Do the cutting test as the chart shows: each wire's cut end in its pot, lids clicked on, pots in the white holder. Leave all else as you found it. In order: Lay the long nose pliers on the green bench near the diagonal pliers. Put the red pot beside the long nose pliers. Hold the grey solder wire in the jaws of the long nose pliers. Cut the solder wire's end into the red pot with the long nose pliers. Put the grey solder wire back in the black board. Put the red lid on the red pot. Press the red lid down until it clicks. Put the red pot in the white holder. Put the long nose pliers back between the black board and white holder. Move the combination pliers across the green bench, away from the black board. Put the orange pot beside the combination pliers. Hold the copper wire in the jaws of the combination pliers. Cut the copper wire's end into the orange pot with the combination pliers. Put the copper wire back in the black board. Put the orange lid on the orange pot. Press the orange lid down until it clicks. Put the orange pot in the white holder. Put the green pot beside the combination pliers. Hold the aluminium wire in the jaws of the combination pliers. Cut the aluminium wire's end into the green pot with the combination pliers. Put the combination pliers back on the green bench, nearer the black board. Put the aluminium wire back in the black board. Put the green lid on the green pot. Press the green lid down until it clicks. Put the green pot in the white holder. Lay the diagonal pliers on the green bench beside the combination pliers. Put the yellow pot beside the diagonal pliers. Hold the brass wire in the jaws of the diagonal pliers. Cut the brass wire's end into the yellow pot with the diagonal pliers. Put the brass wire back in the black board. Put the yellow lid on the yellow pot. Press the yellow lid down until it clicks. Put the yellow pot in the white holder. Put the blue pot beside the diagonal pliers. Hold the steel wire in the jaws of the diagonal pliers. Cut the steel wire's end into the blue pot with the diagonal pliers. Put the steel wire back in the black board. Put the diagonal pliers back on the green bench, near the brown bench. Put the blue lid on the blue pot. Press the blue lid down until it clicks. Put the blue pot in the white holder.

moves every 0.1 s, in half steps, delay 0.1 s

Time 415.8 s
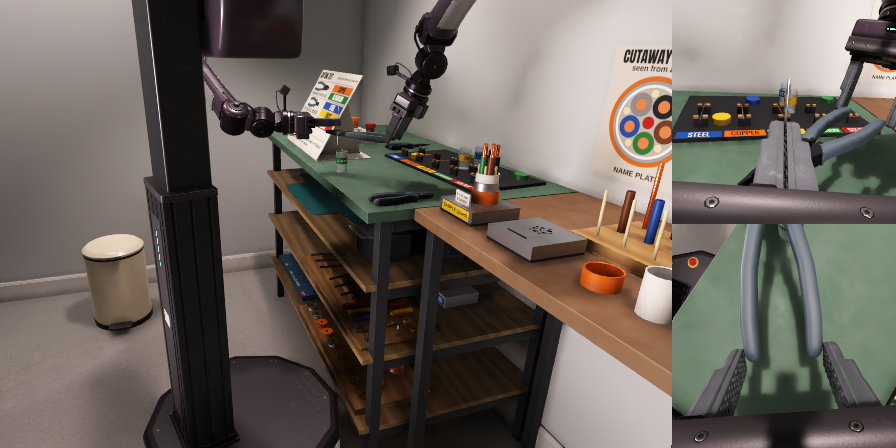C521 R539558561464591523554500584060e561465474 L505550584599500516516500401001e389504608

R505496503e498496510
hold
L498498494
R500498497
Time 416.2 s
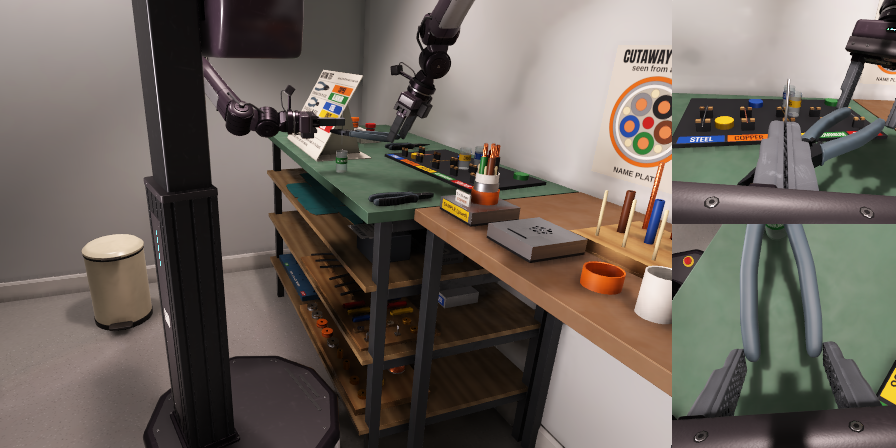C521 R541558562465591523554500584060e561464477 L507550586599500516516500401001e390505609

hold
R499514498 L499512498
R497538497 L497538497e513522491
R499552496 L499552496
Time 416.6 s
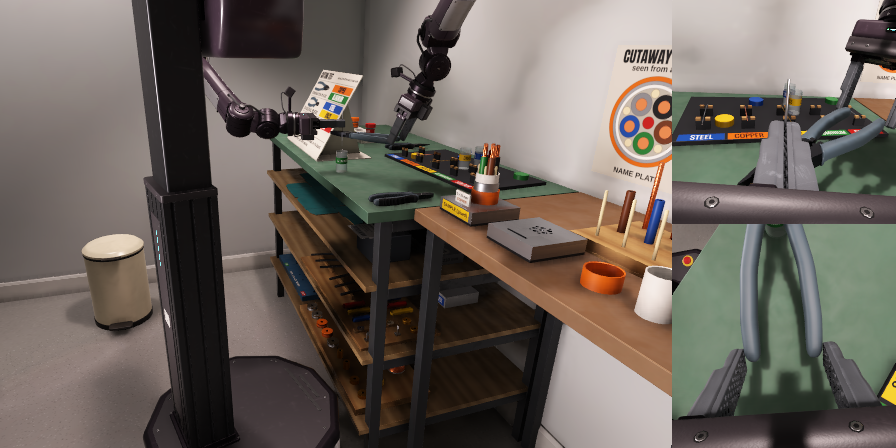C521 R541561562464591523554500584060e560465478 L507553586599500516516500401001e391505609

R500550497 L500550497
R500536497 L500534497
L499514498
R497500497 L497502497
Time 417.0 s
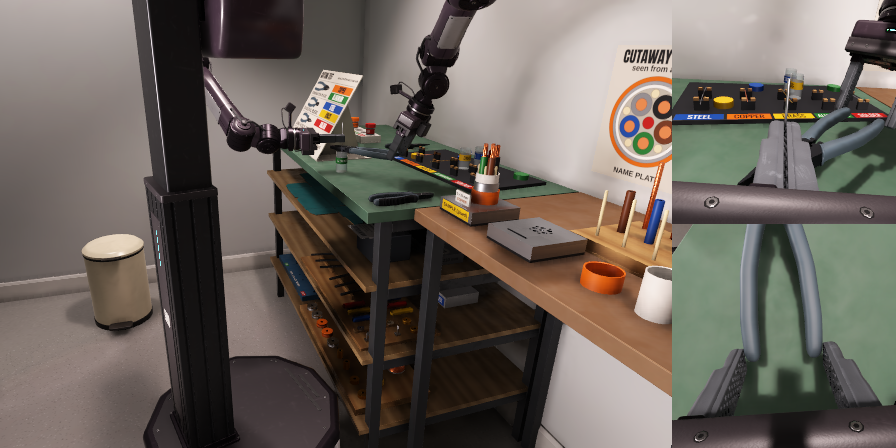C521 R541570562464591523554500584060e560471480 L507562586599500516516500401001e393511605

L497498497
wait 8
L500498497500500500512
hold
hold
hold
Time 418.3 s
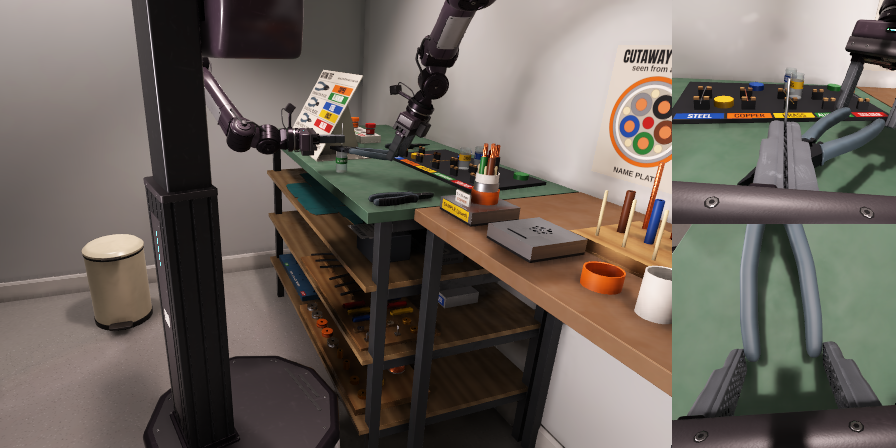C521 R541570562465591523554500584060e559471480 L507562586599500516516500401001e393511605

hold
hold
hold
hold
L499500498500500500540
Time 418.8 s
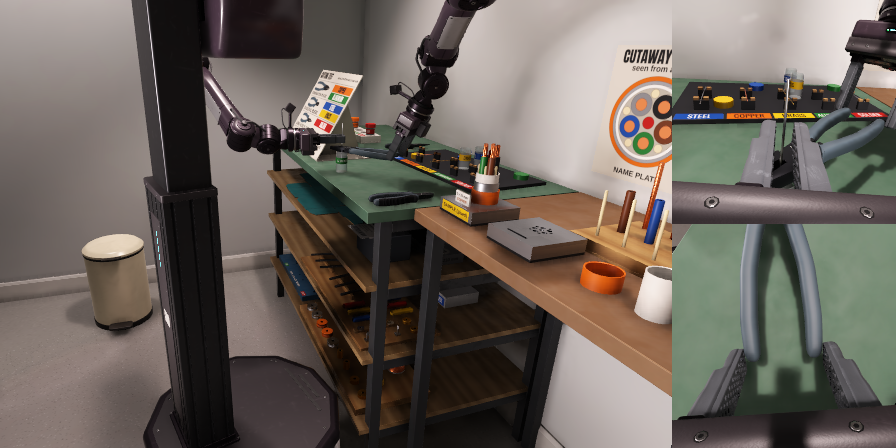C521 R541570562465591523554500584060e559471480 L507562586599500516516499401012e393511605

L499498498500500500540
L497498497500500500540
L497498497500500500537
hold
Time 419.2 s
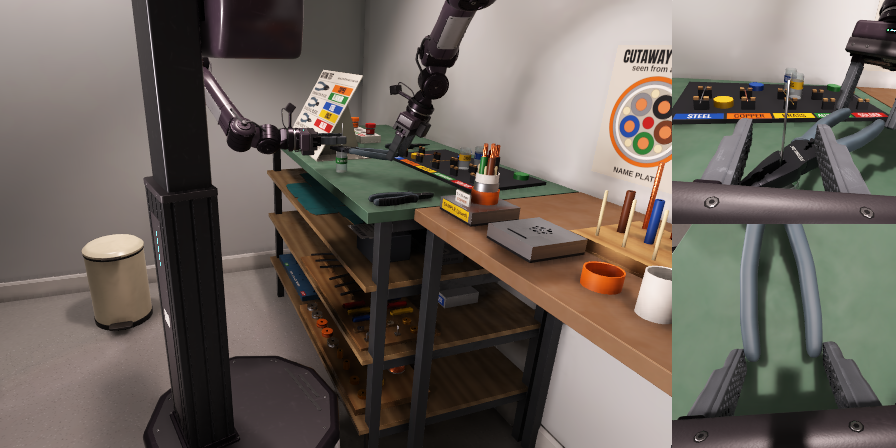C521 R541570562465591523554500584060e559471480 L507562586599500516516499401052e393511605

hold
hold
hold
hold
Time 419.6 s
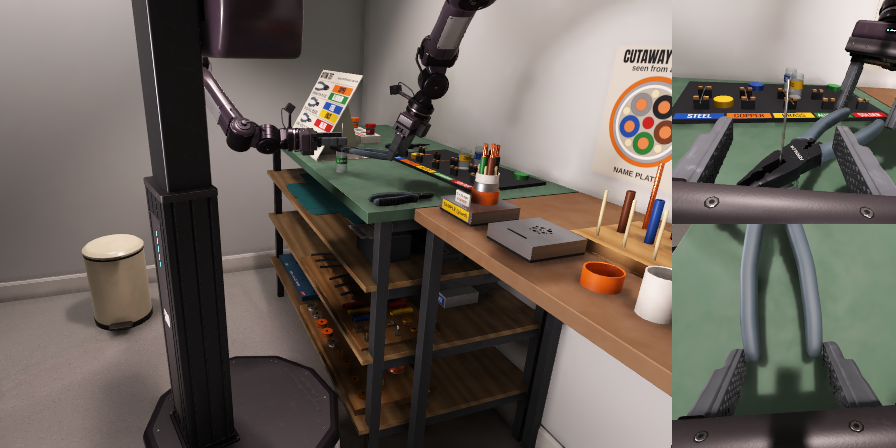C521 R541570562465591523554500584060e559471480 L507562586599500516516499401078e393511605

hold
L500498497501506504500
L502494496500518513500
L500492494499528520500
L500490494498530523500
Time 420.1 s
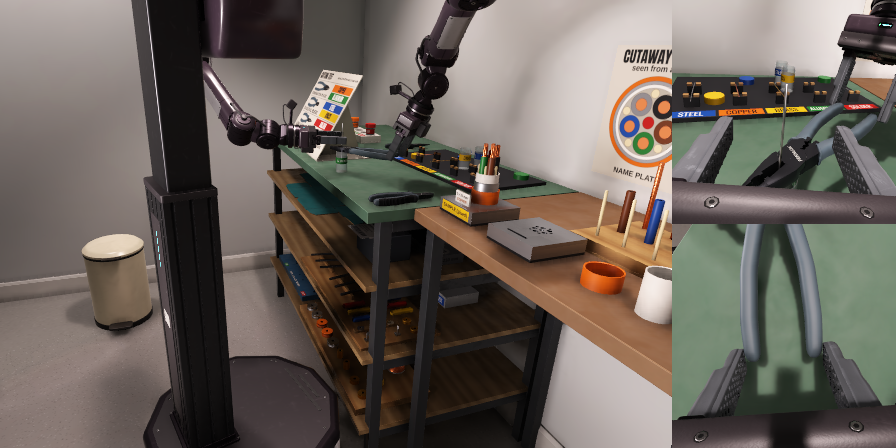C521 R541570562465591523554500584060e559471480 L507562585600506507507500400078e393507608

L500488494501530523500
L499486493503530521500
L499484493503530521500
L500482494505528522500
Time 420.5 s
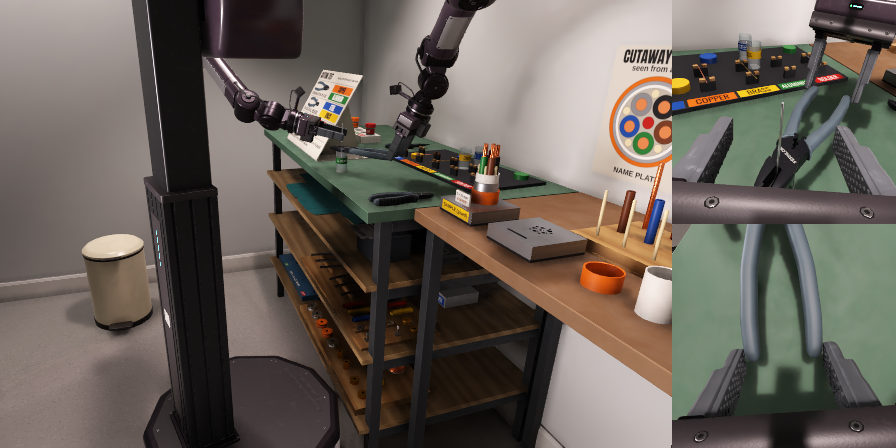C521 R541570562465591523554500584060e559471480 L507559585596523484484500401078e392492618

L499480496507528520500
L499480496507530520500
L499480496507530520500
L499480496510530521500
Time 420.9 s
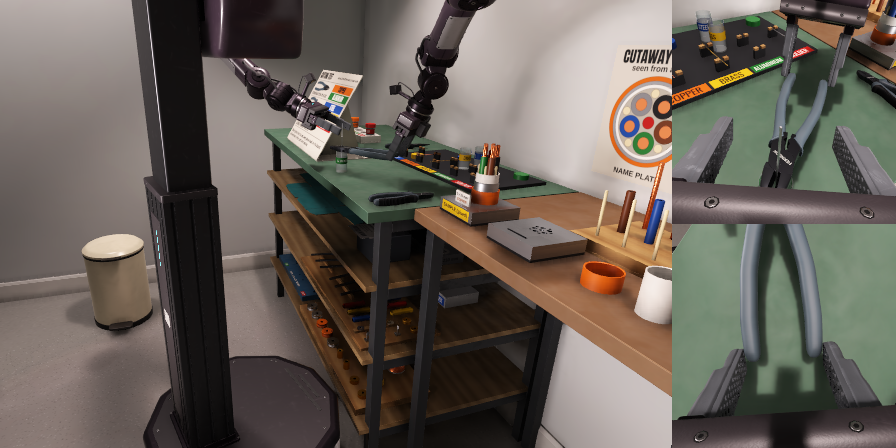C521 R541570562465591523554500584060e559471480 L508555584586539466463500407078e392479623

L500480494511528522500
L505480490511522522500
L512486487514514525500
L520492483518508530500
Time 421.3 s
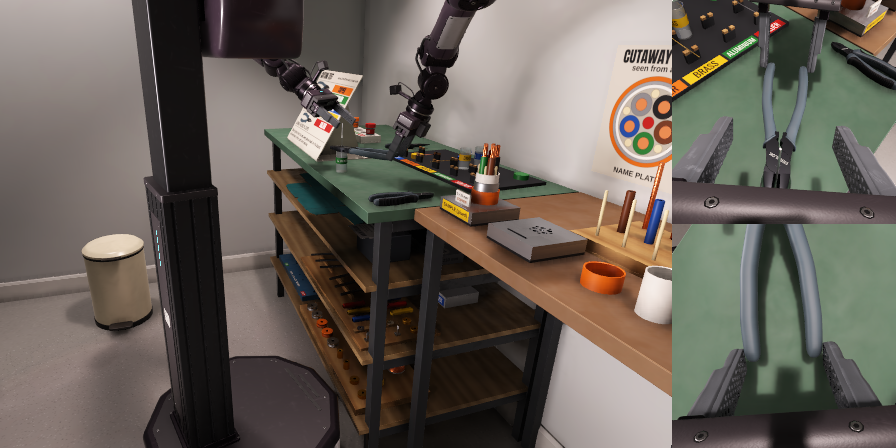C521 R541570562465591523554500584060e560471480 L509551583570555455447500415078e393475625

L523494480520502530500
L523498480520500530500
L523506480522500531500
L524512482522500531500e604548508
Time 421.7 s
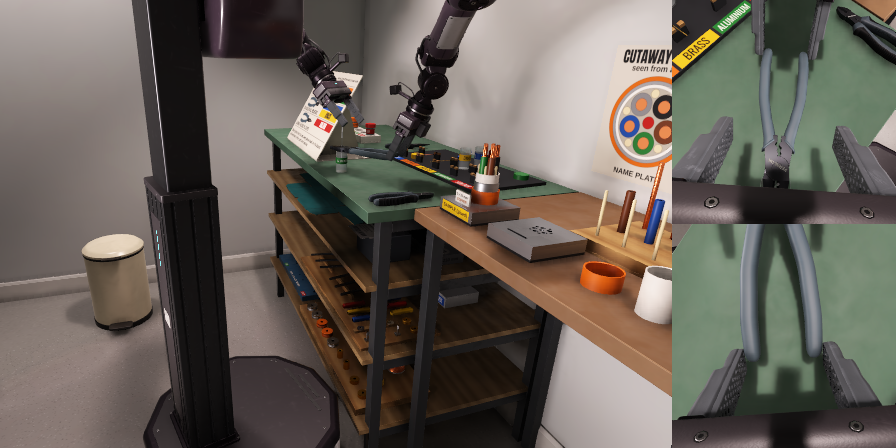C521 R541570562465591523554500584060e560471480 L514551580555576464446499416078e403483627

L520520483522500531500
L515528484520502533500
L510532487519502531500
L508530491520500530500e609506485
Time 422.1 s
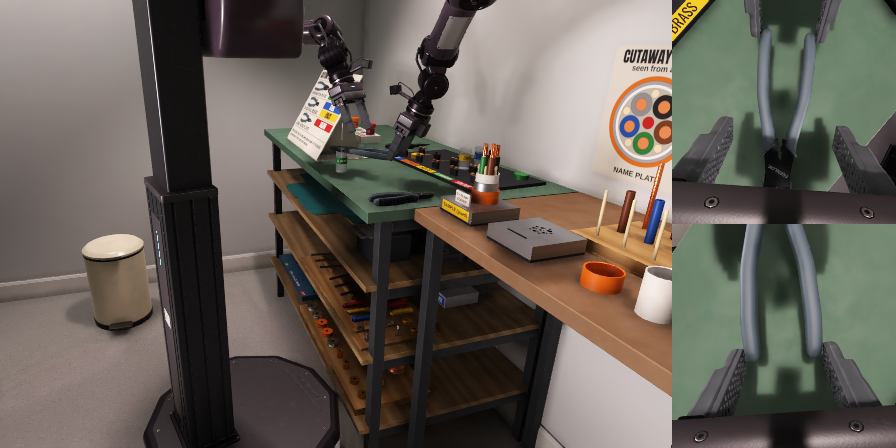C521 R541570562465591523554500584060e559471480 L519556577535591476445499416078e426492627

L503528492520500530500e609486485
L502524496519500528500e601478482
L502526496515500521500e577482482
L505532493508500509500e545488488
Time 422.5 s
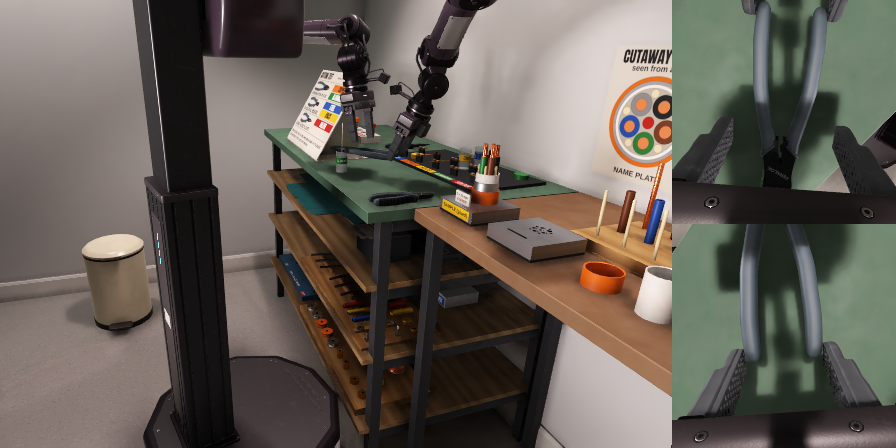C521 R541570562465591523554500584060e559471480 L520562576514598490445499416078e448491624

L505538493e525490495
L503538495e516490497
L502528496e515492495
Le507498496
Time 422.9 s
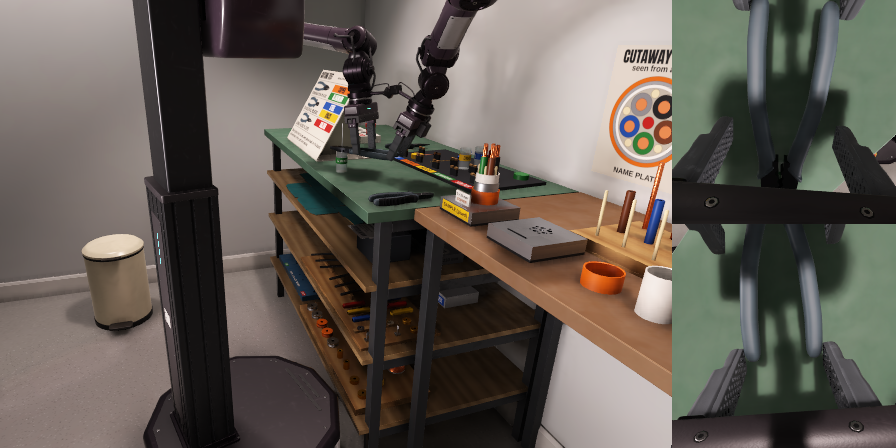C521 R541570562465591523554500584060e560471480 L522570575512599492445500416078e455488623

L500500497
hold
hold
L497498500500500500497
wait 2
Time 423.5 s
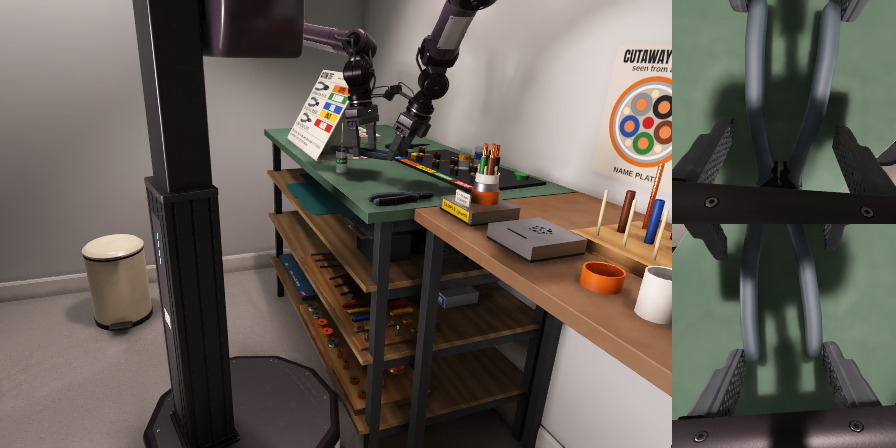C521 R541570562465591523554500584060e559471480 L522571575512599492445500416078e455488623

L499500498500500500497
hold
L497498497500500500497
hold
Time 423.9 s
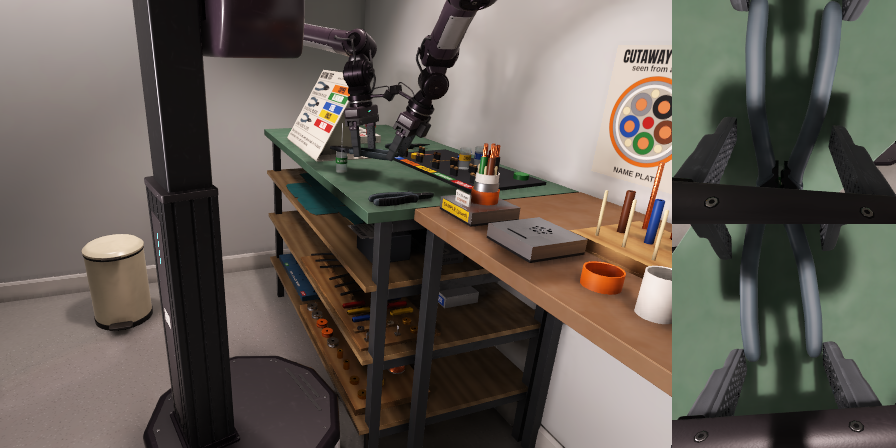C521 R541570562465591523554500584060e559471480 L522571575512599492445500416072e455488623

L499498498500500500497
hold
L499498498500500500497
hold
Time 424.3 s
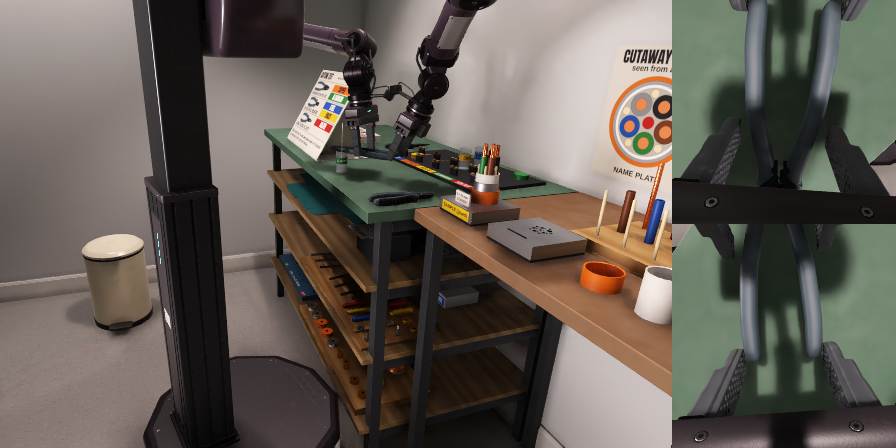C521 R541570562465591523554500584060e559471480 L522571575512599492445499416066e455488623

L499498498502500499497
hold
L499500498500500500497
hold
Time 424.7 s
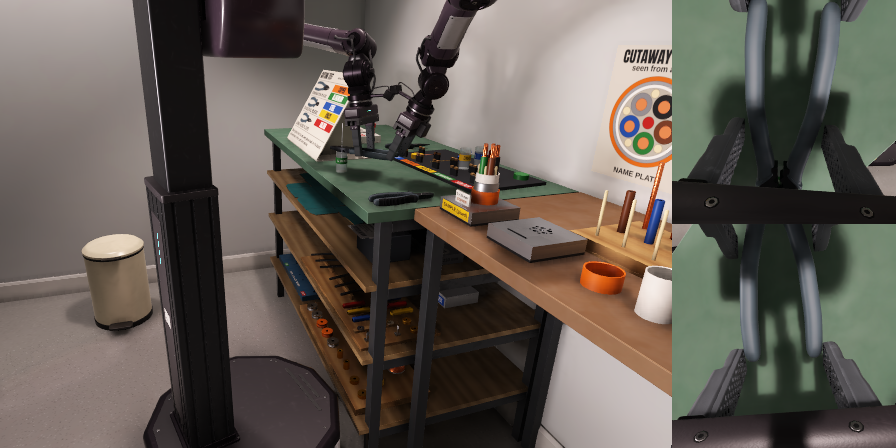C521 R541570562465591523554500584060e559471480 L522571575512599492445500416060e455488623

L497498497500500500497
hold
L499498498500500500497
hold
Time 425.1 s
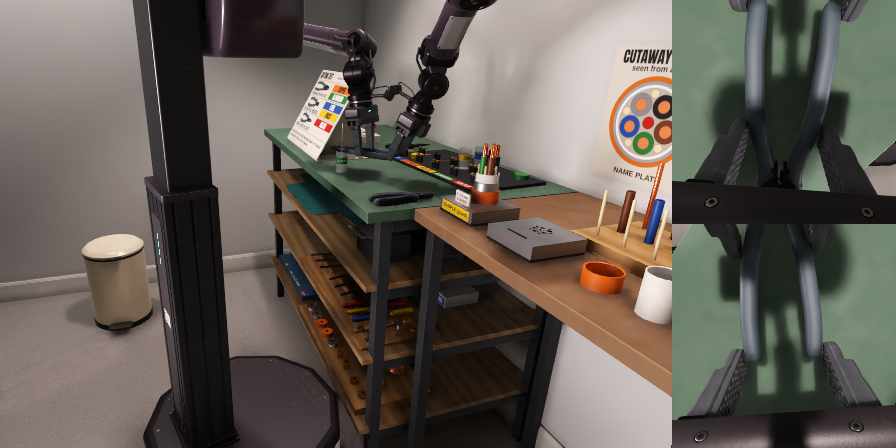C521 R541570562464591523554500584060e559471480 L522571575512599492445500416054e455488623

hold
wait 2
R499498498500500500490 L497498497500500500490
L497498497500500500490
R499498498500500500490 L499498498500500500490
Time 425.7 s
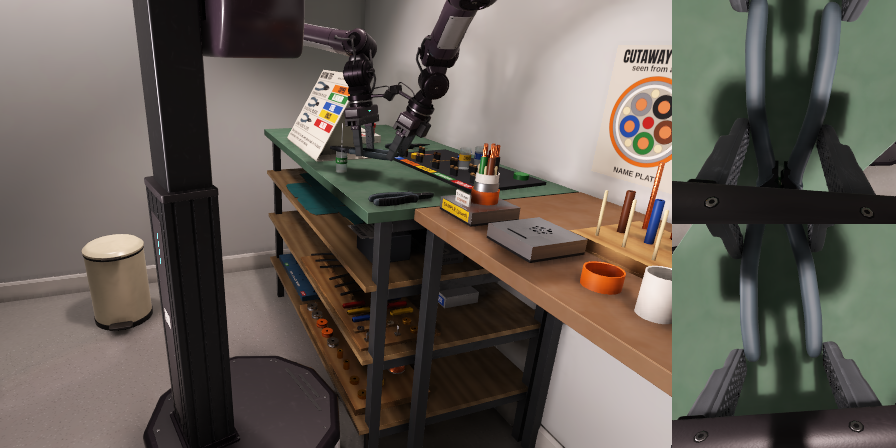C521 R541570562464591523554500584054e559471480 L522571575512599492445500416045e455488623

R497500497500500500460 L499498498500500500490
R497500497500500500460 L497498500500500500490
R499498498500500500490
R499498498500500500490
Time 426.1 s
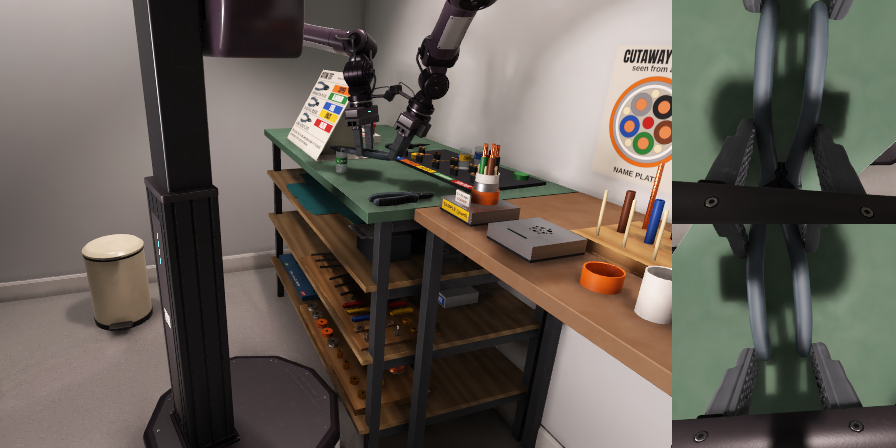C521 R541570562464591523554500584043e559471480 L522571575512599492445500416044e456488623

R499498498500500500490
hold
hold
R511486498500504500500 L513486500500504500500e517484498
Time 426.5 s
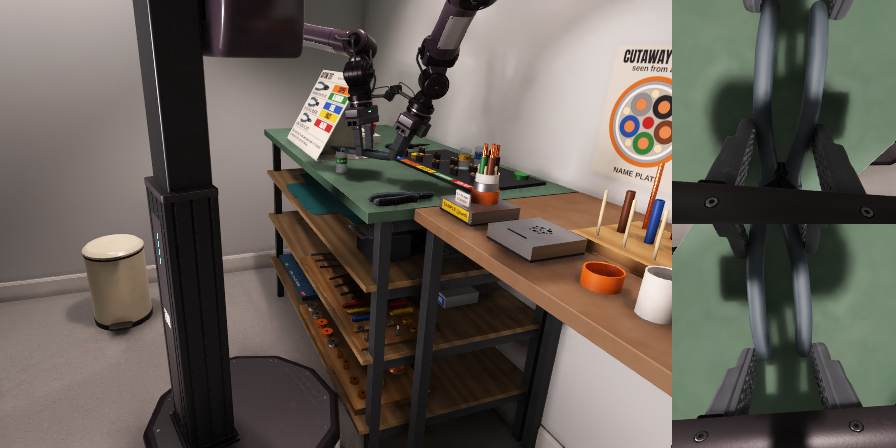C521 R541570562464591523554500584043e559471480 L522571575512599492445500416044e456488623

R524476498500508500500 L527476503500508500500e531468497
R525480489500518500500 L535480501500518500500e533474493
R519492479500528500500 L534488497500528500500e534486487
R513500475502534499500 L532494494502532499500e532488485
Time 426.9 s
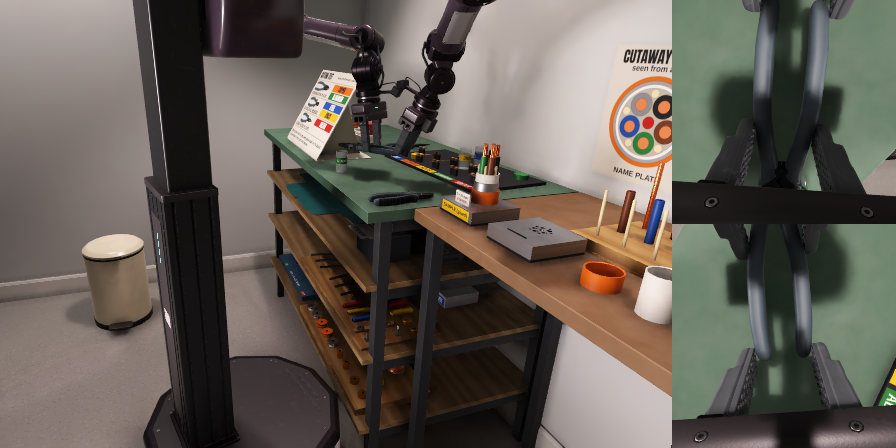C521 R546567561467591526563501578043e560469477 L528569575510599491437499423044e460484622

R510502475502534499500 L530496495502534499500e531490484
R509504479500534500500 L529498496499532498500
R507504483500532500500 L528500499499532498500
R505506488500534500500 L527502501499532498500
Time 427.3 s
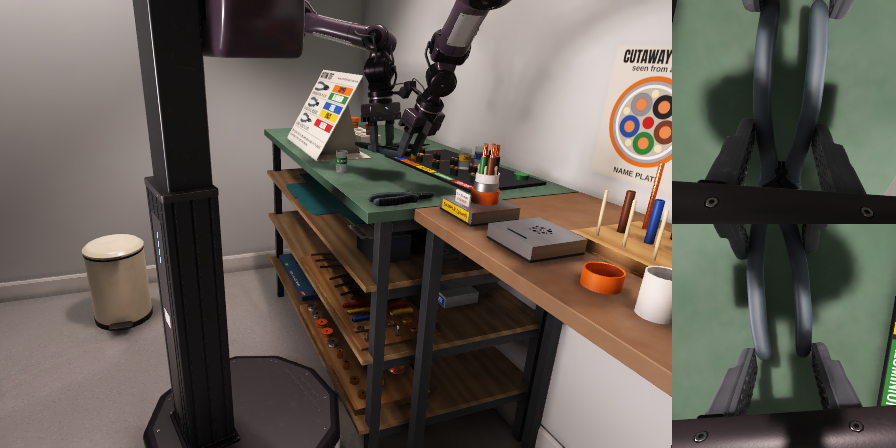C521 R548568556475591534581500559043e561471466 L535569575508599489419500441044e467482619

R504512489500532500500 L527506501500532500500
R503522492500528500500 L525518502500528500500
R506534495500522500500 L523530502499520498500
R506550500500512500500 L515546503499510498500
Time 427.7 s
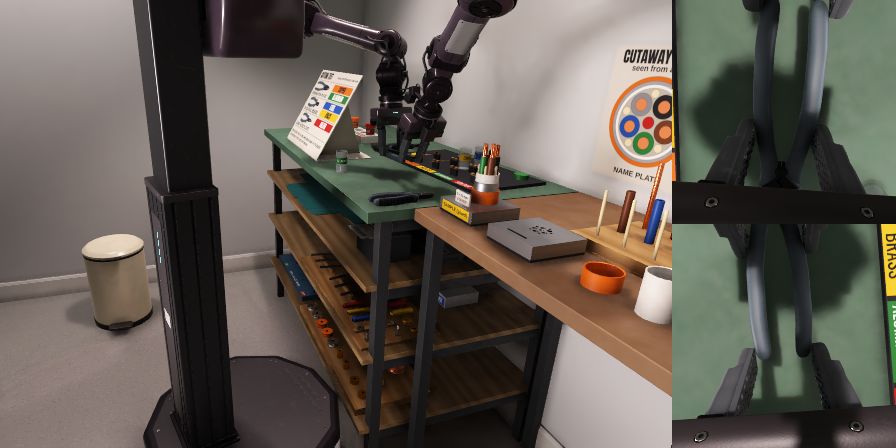C521 R550572554483591539592500539043e561475459 L541573575505599487408500462044e473481614

R504560502 L508554501
R501554502e495524525 L503550500
R498540501 L499536498
R497520500 L497518500
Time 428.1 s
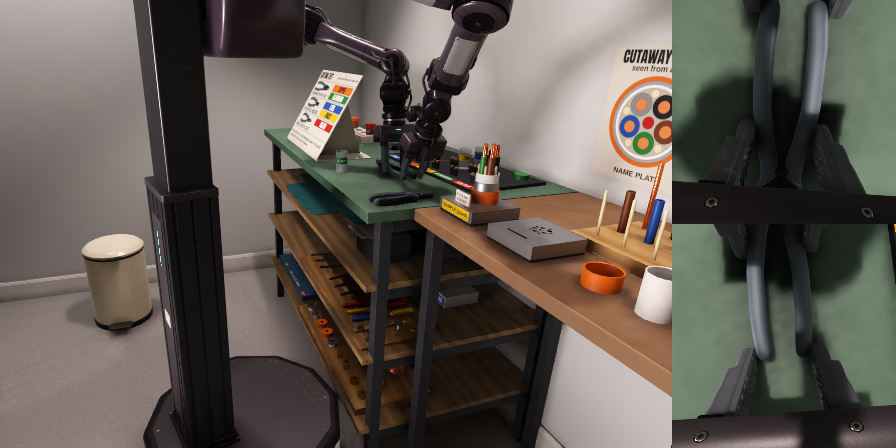C521 R552583554484591539593501536042e559481462 L543585576505599487406499465044e476486610

R496506498
hold
hold
R497502500500500500524 L499500498500500500522
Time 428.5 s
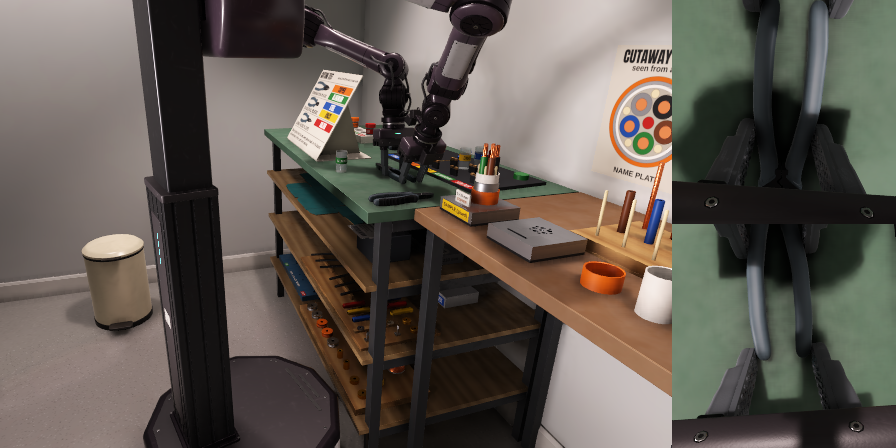C521 R551585554484590540593500536043e559482463 L543586576505599487406500465044e476487609

hold
hold
hold
hold
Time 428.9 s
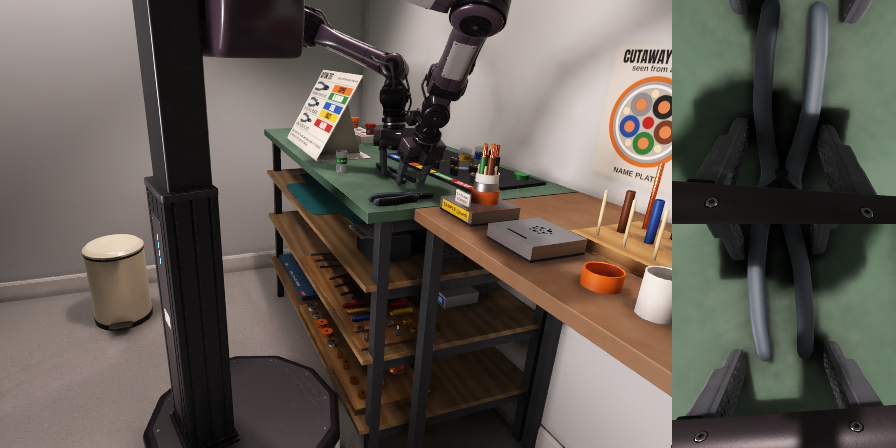C521 R551585554484590540593500536066e559482463 L544586576505599487406500465061e476487608

hold
hold
hold
R499480496 L496480501
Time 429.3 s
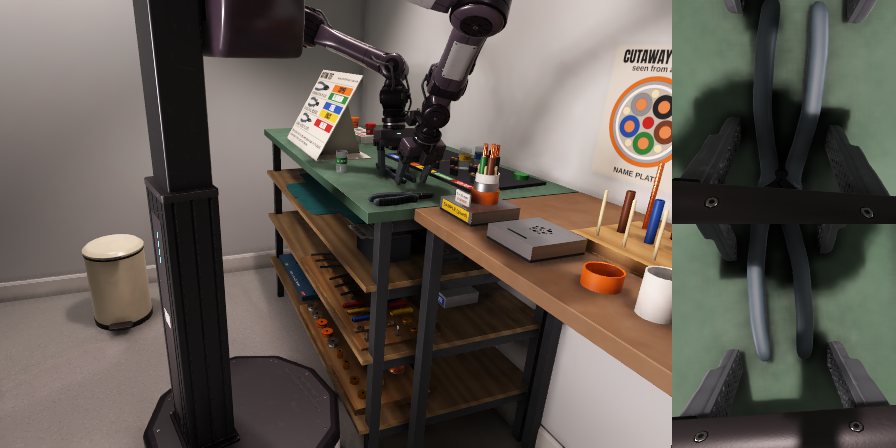C521 R551585554484590540593500536067e559482463 L543586576505599487406500465066e476488609

R501448492 L496450501
R502422490 L497424500
R501412486 L499410498
R501430489e505462485 L497428500
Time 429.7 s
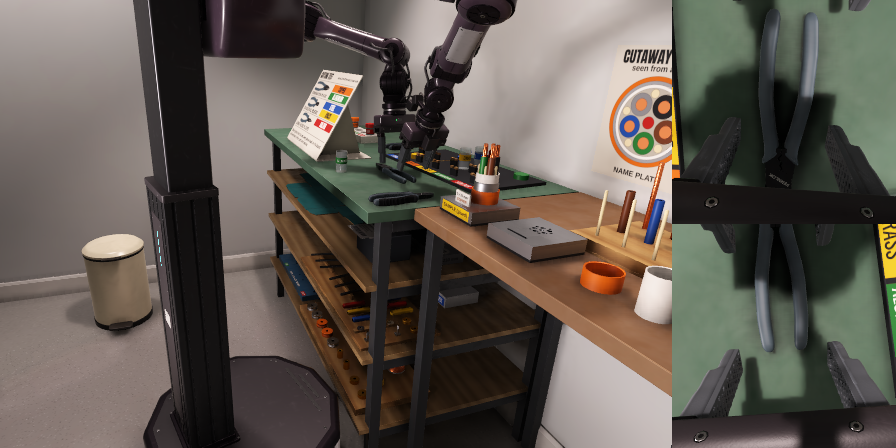C521 R552573553484590540593500536067e560478458 L543574576505599487406500465066e475483612

R500468494e503480497 L497466500
hold
R498500501
hold
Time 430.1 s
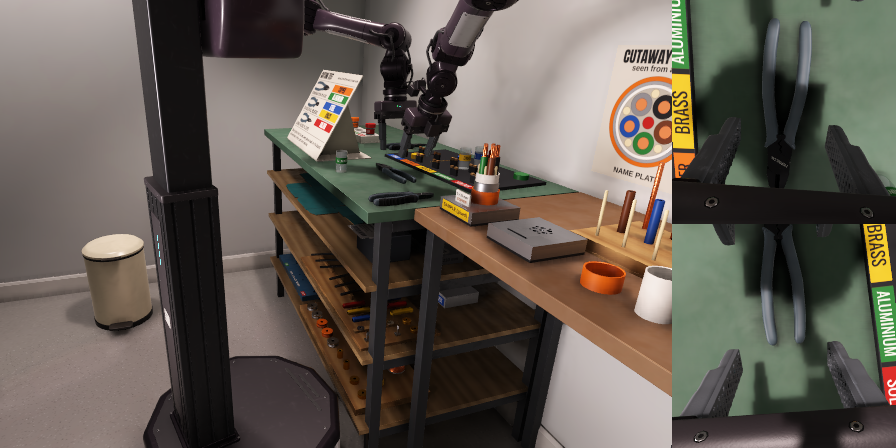C521 R552567551484590540593500536067e561473455 L543567576505599487406500465066e475479613

hold
hold
R494498500 L493498498
hold
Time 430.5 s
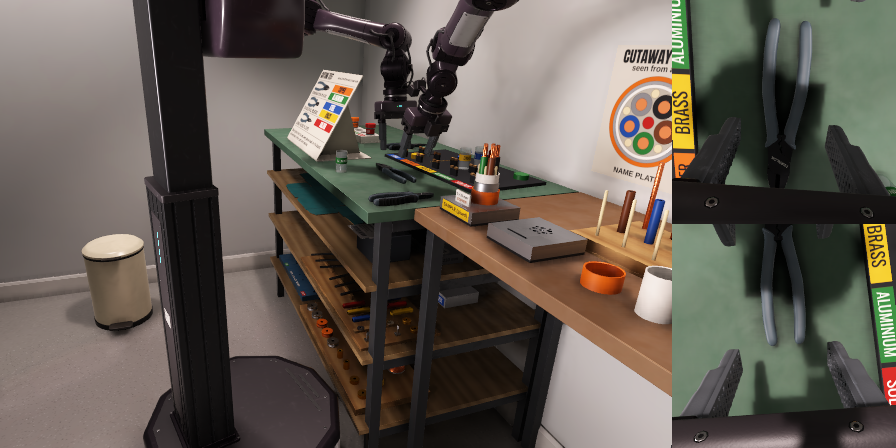C521 R552566551484590540593500536067e561473455 L543567576505599487406500465066e475479613

R496500501
hold
hold
R494496500495514497464 L467490505503484500500
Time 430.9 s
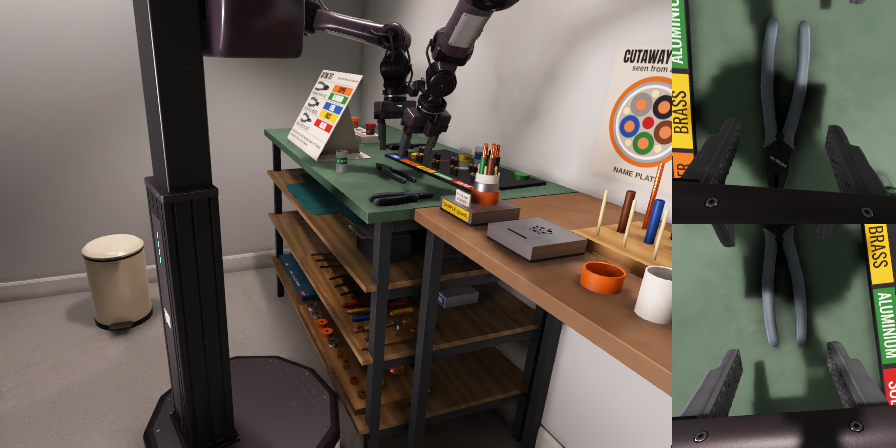C521 R552567552484590540593500536067e561473456 L543567576505599487406500465066e475479614

R492496499489528496500 L435480514503468500500e455492539
R487496500487532498500 L412480520503464500500e438486548
R486494499487532498500 L401484520504464502500e434478546
R487494498487532498500 L397492518503464503500e435476540
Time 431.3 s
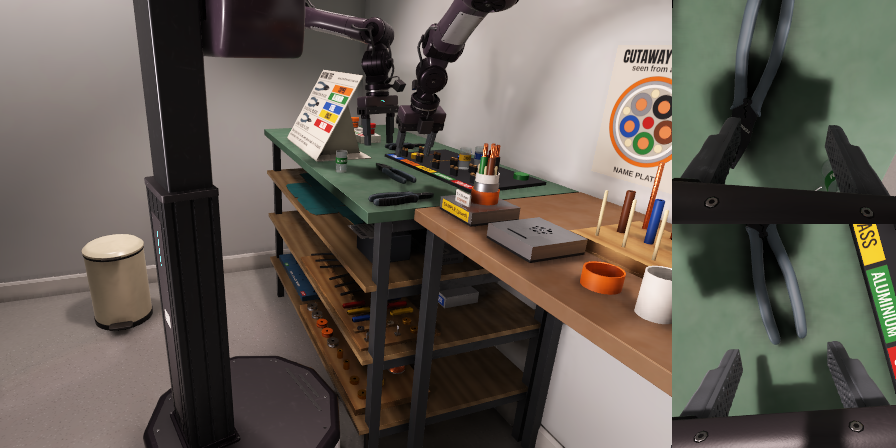C521 R551566552493593535598501517067e561473458 L528564579507599491417500445066e465478621

R487496498487532498500 L399496518503464503500e428488536
R486496499486530499500 L398498519503464503500e424498528
R483494499487530500500 L398498519501466504500e423494524
R482494497487532500500 L397500518501466504500e419496519
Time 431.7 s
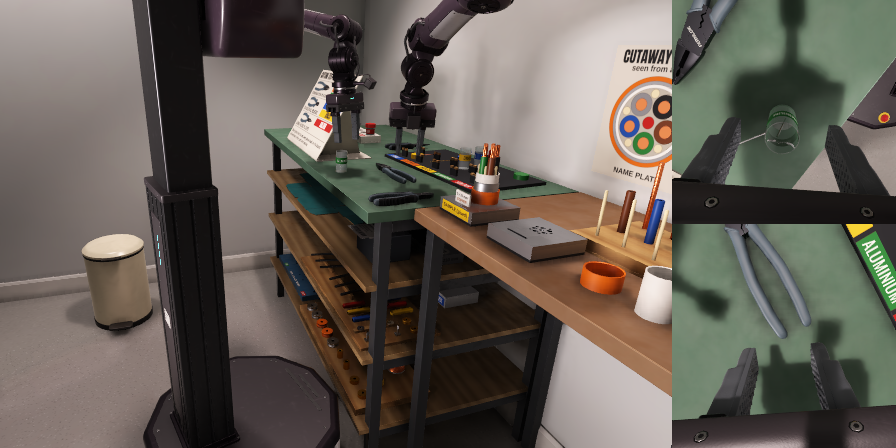C521 R548565551502597526600500493034e561473464 L506563583507600495435501424066e448475629

R480494496487532503500 L397500518504464505500
R482494497487532503500 L395500516502464506500
R483494496487532503500 L398500517501464504500
R483496496488532505500 L398504517501464504500
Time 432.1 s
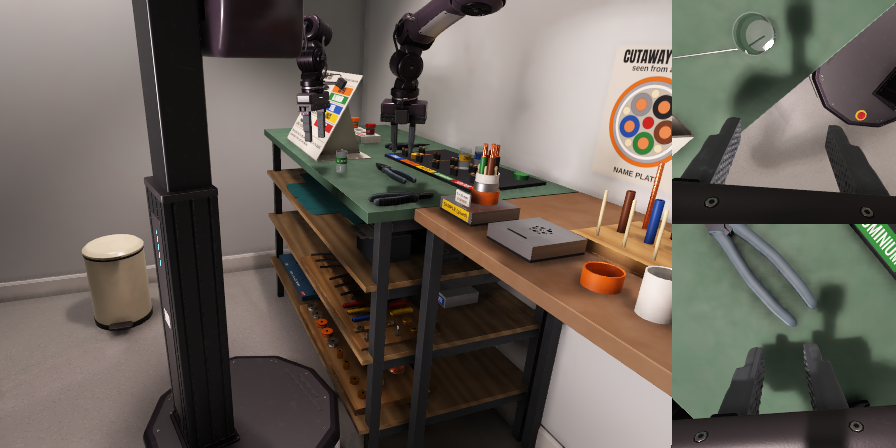C521 R544564551505599515595500469031e560474472 L483563587505600498458500409066e428473633

R483496496488530505500e496488538 L400514515501464504500
R486496496488530505500e497476537 L407530514501466504500
R488494495490532506500e495486534 L415546512501466504500
R489496494490532506500e495488528 L433552511501464504500
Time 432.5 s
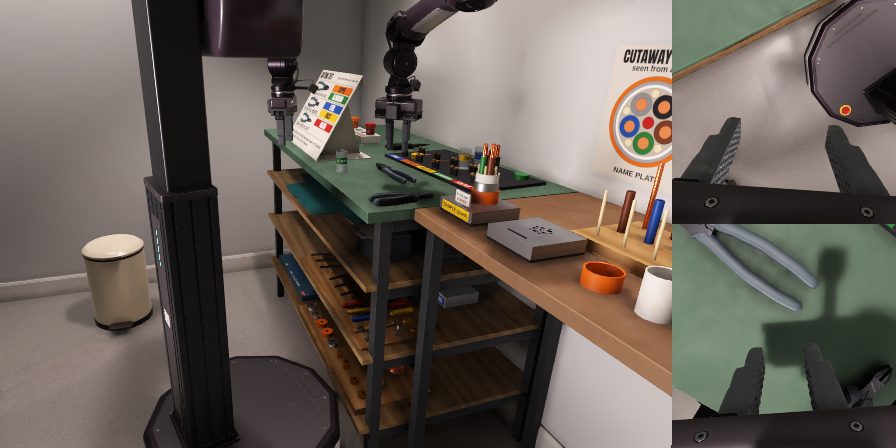C521 R541563551504600505585500447031e559472479 L462569591502600499485500401066e406471630

R490498495491530508500e495486525 L453546506501466504500
R495498497494518505500e496490520 L476526502501480502500
hold
L500500497500500500500
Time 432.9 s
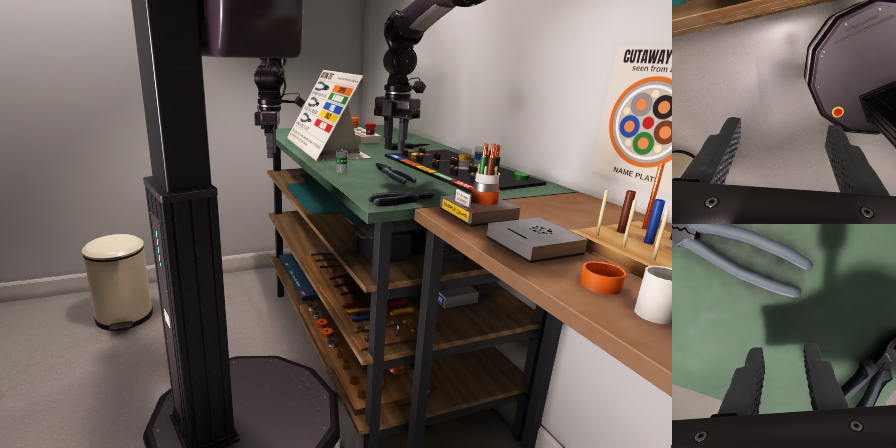C521 R539563550500600499574500433031e559469484 L453577592500600500504500400066e398470628

hold
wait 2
R500500497 L500498497
R502500496 L503498497
hold
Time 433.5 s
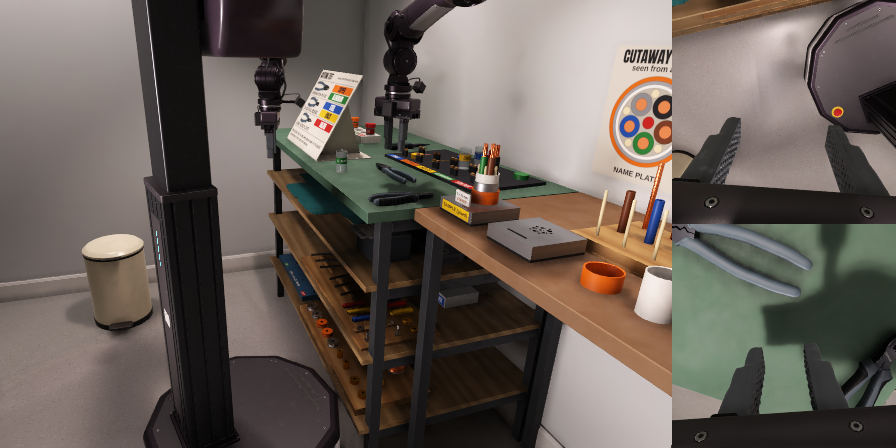C521 R539563550500600499575500433031e559469484 L453577592500600500504500400066e398470628

L502498496
hold
hold
B500501503
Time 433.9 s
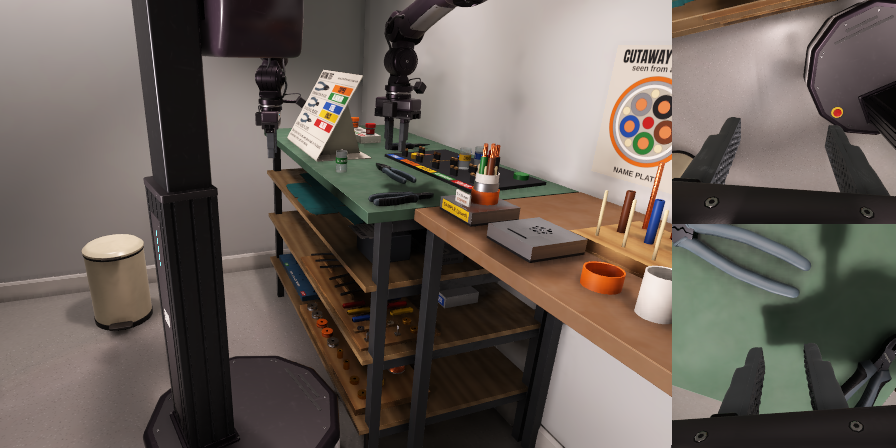C521 R539563550500600499575500433031e559469484 L454577592500600500504500400066e399470628

B501503514
B502507530
B503510545
B504513557
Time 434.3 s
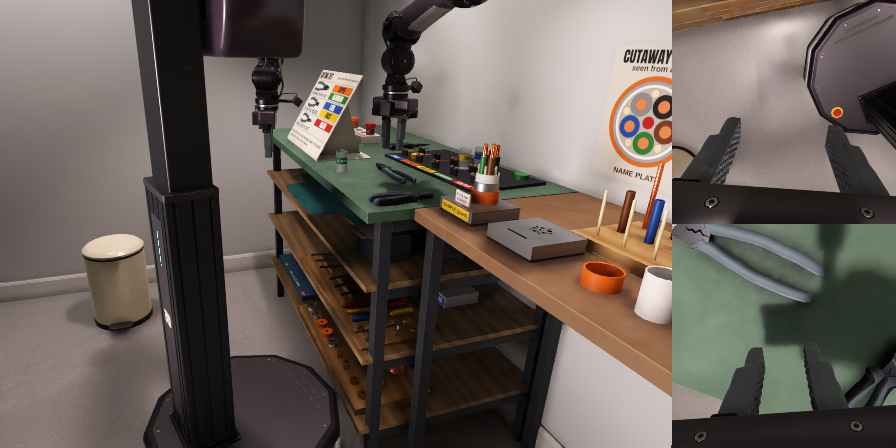C521 R537563555500600500577500437031e559469491 L450576593500600500509500400066e393470627

B505515564
B505516567
B504515566
B504514561
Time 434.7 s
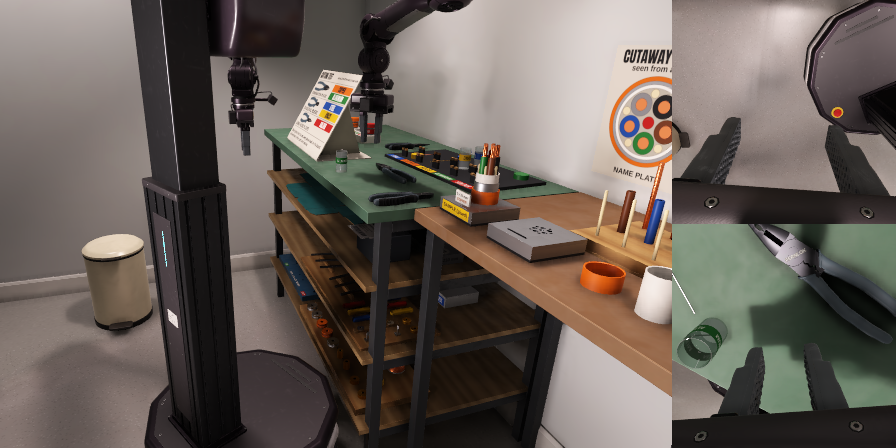C521 R523563579500600499588500453031e557469520 L430577600500600500527500404066e368470622

B503512552
B502509539
B501505523
hold
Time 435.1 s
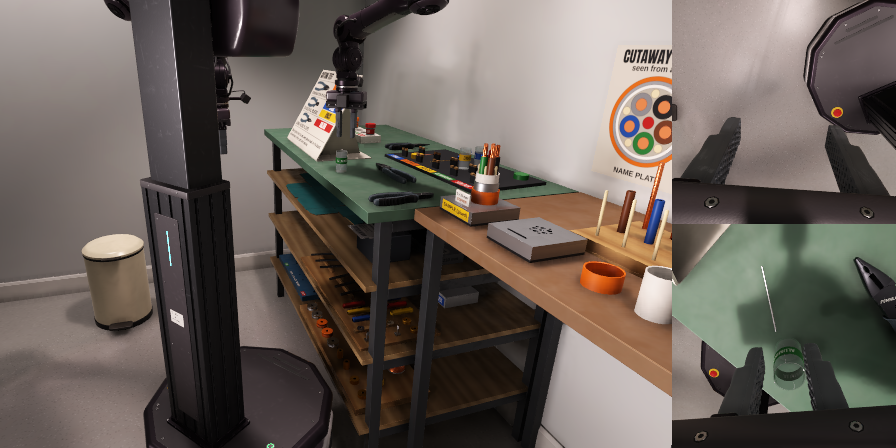C521 R507563597500600499595499468031e551469543 L412577602500600500543500410066e348470614

hold
hold
hold
hold
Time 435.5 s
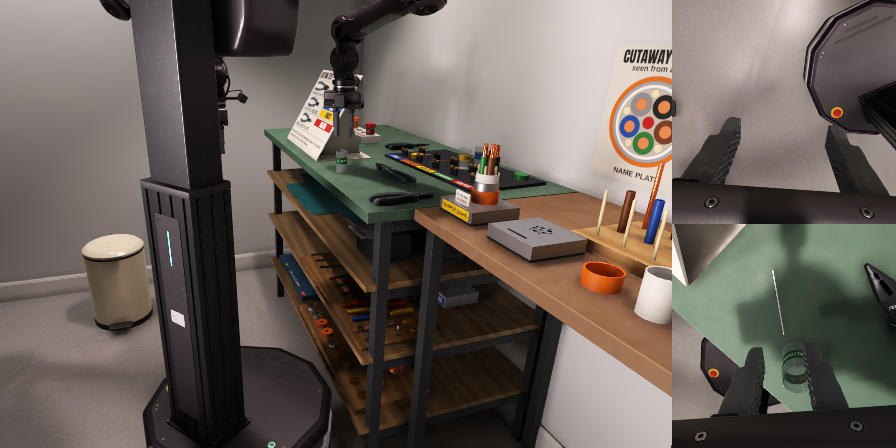C521 R507563597500600499595500469031e550469544 L411577602500600500544500410066e346471613

hold
hold
hold
hold
